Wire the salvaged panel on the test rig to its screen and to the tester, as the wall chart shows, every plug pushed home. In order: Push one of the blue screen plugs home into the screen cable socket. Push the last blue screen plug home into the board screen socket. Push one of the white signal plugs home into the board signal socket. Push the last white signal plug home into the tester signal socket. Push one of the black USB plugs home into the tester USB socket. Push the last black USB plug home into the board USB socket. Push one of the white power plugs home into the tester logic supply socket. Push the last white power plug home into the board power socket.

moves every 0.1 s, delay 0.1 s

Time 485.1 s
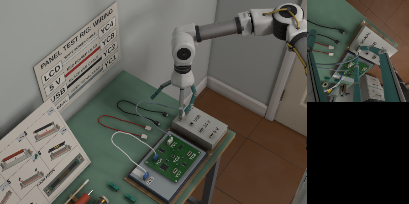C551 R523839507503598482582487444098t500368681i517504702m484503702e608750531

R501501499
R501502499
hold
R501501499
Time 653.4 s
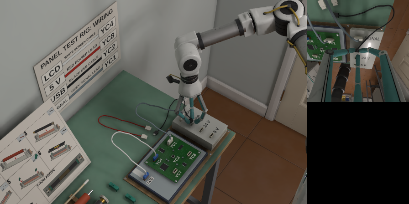C551 R532840500511599488590496544015t500485699i509506698m487508700e608745531

hold
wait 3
Rt500492502i509505500
Rt500487502i515508500
Rt500485502i514508499
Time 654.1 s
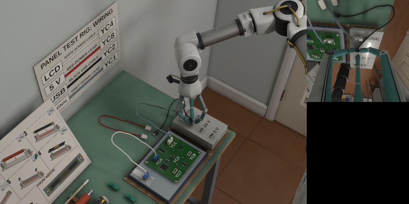C551 R532840500511599488590496544025t500478700i516509698m487508700e608745531

Rt500498500i504503501
Rt500506499i495498501
Rt500509499i493496502
Rt500505499i494497500
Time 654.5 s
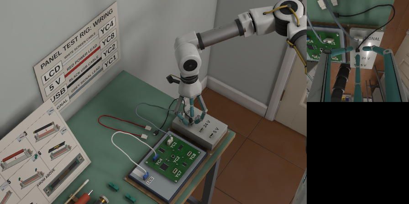C551 R532840500511599488590496544026t500478700i518511699m487508700e608745531

Ri497498500
hold
hold
Rt500491500i502501500
hold
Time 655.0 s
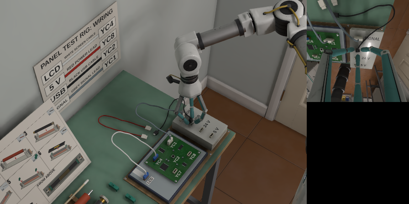C551 R532840500511599488590496544023t500480699i515509699m487508700e608745531

hold
hold
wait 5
R501499498501507500500
R501499498503514500500
